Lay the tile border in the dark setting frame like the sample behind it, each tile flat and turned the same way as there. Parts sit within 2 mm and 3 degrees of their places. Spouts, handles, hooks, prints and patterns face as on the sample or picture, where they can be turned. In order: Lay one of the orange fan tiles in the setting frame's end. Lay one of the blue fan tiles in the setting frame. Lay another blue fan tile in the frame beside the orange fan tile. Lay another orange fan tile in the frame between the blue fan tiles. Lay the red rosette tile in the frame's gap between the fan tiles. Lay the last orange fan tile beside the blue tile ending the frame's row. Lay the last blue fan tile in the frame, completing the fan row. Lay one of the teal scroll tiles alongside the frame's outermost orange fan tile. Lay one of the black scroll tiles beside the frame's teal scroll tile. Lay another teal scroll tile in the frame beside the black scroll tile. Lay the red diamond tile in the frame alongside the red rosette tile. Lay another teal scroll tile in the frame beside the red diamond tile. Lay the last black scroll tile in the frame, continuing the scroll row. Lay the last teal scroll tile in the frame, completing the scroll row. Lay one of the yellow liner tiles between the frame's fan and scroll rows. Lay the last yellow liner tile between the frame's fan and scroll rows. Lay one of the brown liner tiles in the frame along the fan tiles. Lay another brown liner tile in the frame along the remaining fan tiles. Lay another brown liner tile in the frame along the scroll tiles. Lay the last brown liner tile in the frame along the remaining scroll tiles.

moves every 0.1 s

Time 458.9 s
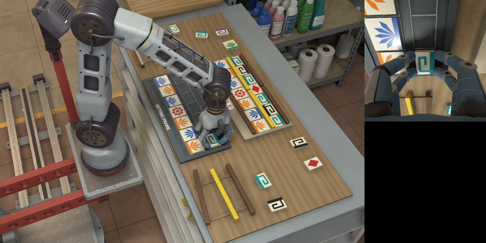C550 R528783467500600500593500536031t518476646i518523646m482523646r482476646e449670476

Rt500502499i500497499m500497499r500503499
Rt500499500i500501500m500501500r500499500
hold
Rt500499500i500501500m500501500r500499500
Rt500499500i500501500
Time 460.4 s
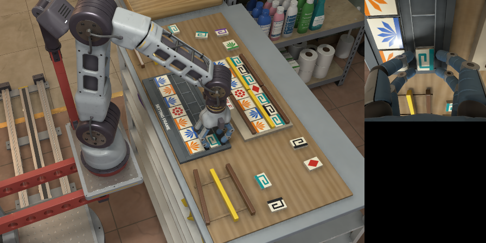C550 R528780466500600500594500534039t518472646i518527646m482527646r482472646e448670476

R513482485500512500500t500497500i500504500m500504500r500497500
R521489475500521500500i500503500r500497500
R529496464500529500500
R533498457500534500500
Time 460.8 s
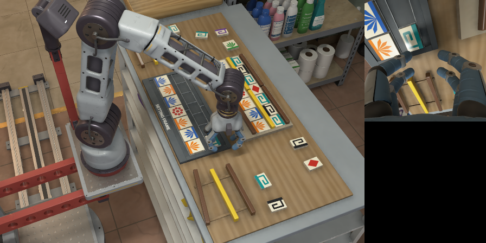C550 R537775455500600500600500503045t518469646i518531646m482531646r482470646e453670474

R536500453500537500500
R537500452500538500500
R537501453499538500500
R537501453499538500500
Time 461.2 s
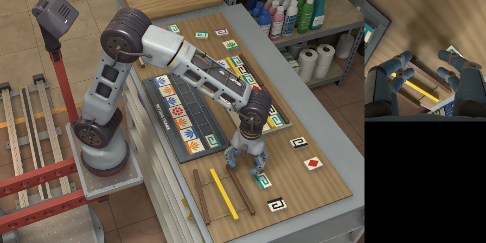C550 R552775436499600500587501451045t518469646i518531646m482531646r482469646e469675466

R537500453500538500500
R537501453500538499500
R535504455499536499500
R532507459499533500500
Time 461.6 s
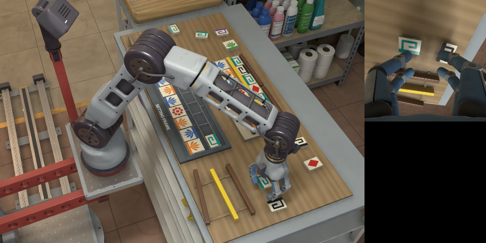C550 R567776417499600500552500414045t518469646i518531646m482531646r482469646e484683455

R525510468500526500500
R517511479500518500500
R509508489499509499500
R504505496
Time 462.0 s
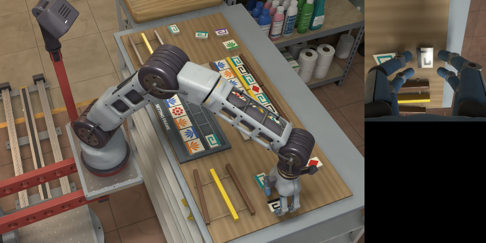C550 R573780409499600500531500405045t518469646i518531646m482531646r482469646e492690449

hold
R500501501500500500500
hold
hold
R500505500
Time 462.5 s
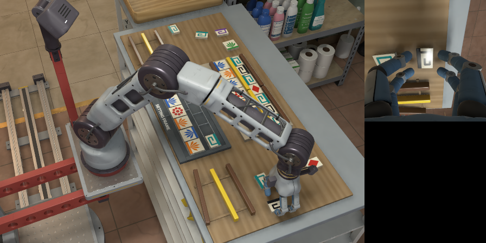C550 R573780409499600500531500405045t518469646i518531646m482531646r482469646e492690449

R499510500
R499512500
R500510500t500501500i500499500m500498500r500501500
R501508500t500504500i500495500m500495500r500505500
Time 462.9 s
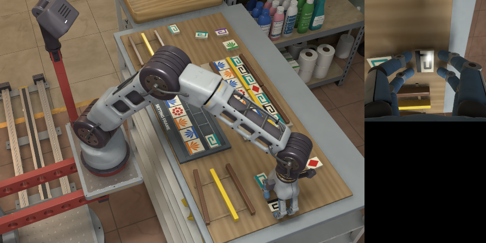C550 R573785409499600500531500405044t518470646i518530646m482531646r482470646e493691449

R500505501
Rt500504500i500495500m500495500
R500500500t500504500i500495500m500495500r500504500
Rt500504500i500495500m500495500r500504500
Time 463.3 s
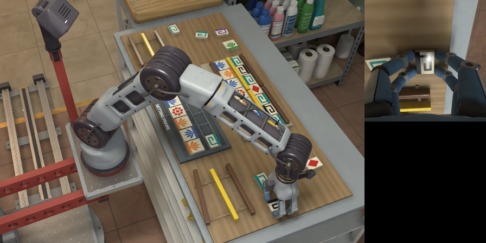C550 R573785409499600500531500405034t518474646i518525647m482525647r482475646e494691448

Rt500504500i500495500m500495500r500504500
Rt500502499i500497499m500497499r500503499
Rt500505498i500492497m500492497r500508497
Rt500509497i500487496m500487496r500513496
R500497500i500487496m500487496r500513496
R500491501
R498482503500498500500
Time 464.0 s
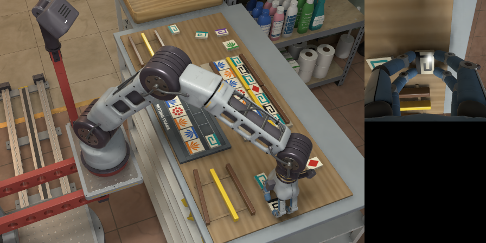C550 R573784409499600500531500405031t518476646i518523646m482523646r482476646e493691449

R495476507500495500500
R488478516500489500500
R480486528500482500500
R472493539500474500500
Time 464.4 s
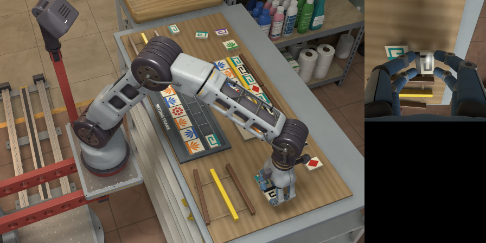C550 R568776416500600500545500411031t518476646i518523646m482523646r482476646e487685453

R466498547500469500500
R464499551500467500500
R463500552500466501500
R463500551500466501500
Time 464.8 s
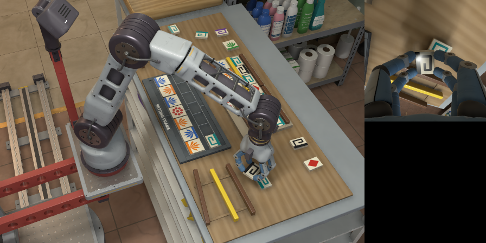C550 R554776436500600499580500439031t518476646i518523646m482523646r482476646e472676464

R463500551501466501500
R463499551501466500500
R463500551501466500500
R463500551500466501500
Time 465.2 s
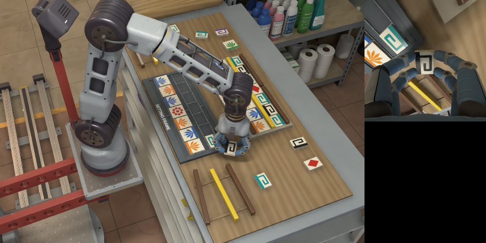C550 R539776457500600500599500484031t518476646i518523646m482523646r482476646e456671473

R464500550500467501500
R468502546501470501500
R473505539501474501500
R481508527501482501500
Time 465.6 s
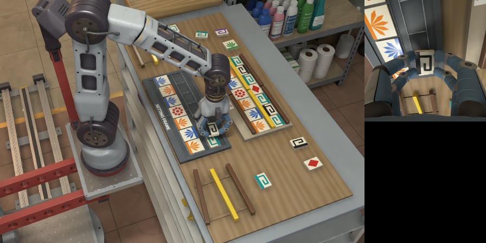C550 R526777475500600499596501526031t518476646i518523646m482523646r482476646e444669477

R488508515501490500500
R496506506501496500500
R499503502
hold
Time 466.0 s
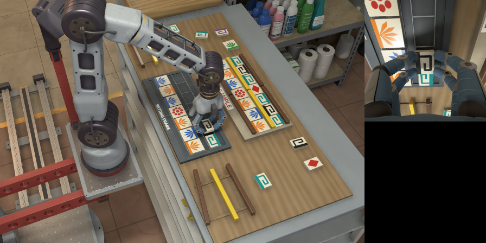C550 R523779479500600500593500535031t518476646i518523646m482523646r482476646e442669477

hold
hold
R501503500
R501507500
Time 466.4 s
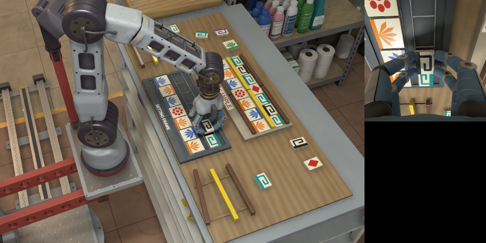C550 R523780479500600500594500535031t518476646i518523646m482523646r482476646e442669477

R500509500
R500509500
R500507500
R500504500t500506498i500491497m500491497r500509497
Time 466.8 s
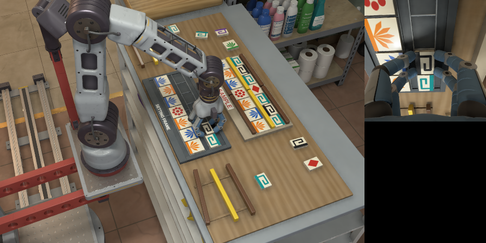C550 R523783479499600500594501535031t518476646i518523646m482523646r482476646e445669477

R500501500t500502499i500497499m500497499r500503499
Rt500499500i500501500m500501500r500499500
hold
Rt500499500i500501500m500501500r500499500
Rt500499500i500501500m500501500r500499500
Rt500499500i500501500m500501500r500499500
Rt500499500
Ri500502500m500502500
Rr500499500
Ri500502500
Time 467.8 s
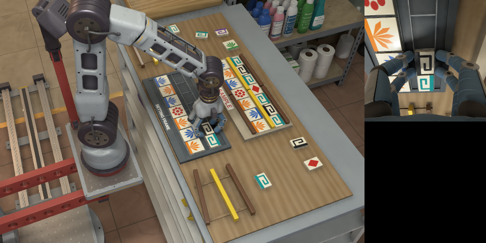C550 R523784479500600500594500535038t518473646i518527646m482527646r482473646e445669477

hold
R500497500
R500493501t500499500
R500485503500499500500
R500481509500498500500t500498500i500502500m500502500r500497500
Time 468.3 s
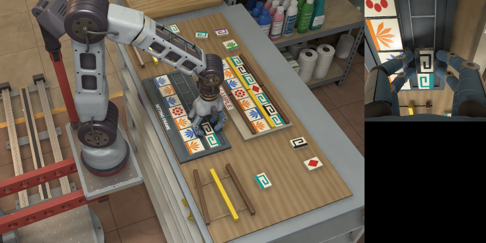C550 R523781480500600500593500536039t518472646i518528646m482527646r482473646e443669477

R500483522500494500500t500497500i500503500m500503500r500496500
R500489537500491500500m500503500
R499495553500487501500
R499498563500484501500
